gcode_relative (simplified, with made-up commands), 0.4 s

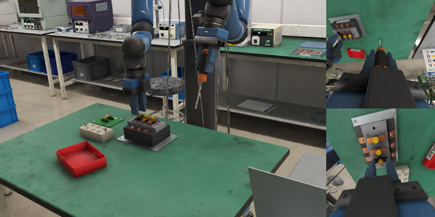R 562 -114 106, 0 0 -100, 93 -38 0, 30. L 603 127 272, 32 -19 -93, 63 77 6, 31. Base. Camera 1668 281 560, -90 -25 -36, -25 97 -5

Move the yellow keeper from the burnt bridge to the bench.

T1 G91 G1 X0.2 Y-0.1 Z-11.6
T2 G91 G1 X0.0 Y0.0 Z0.0 A0.0 B0.0 C0.0 S0.3
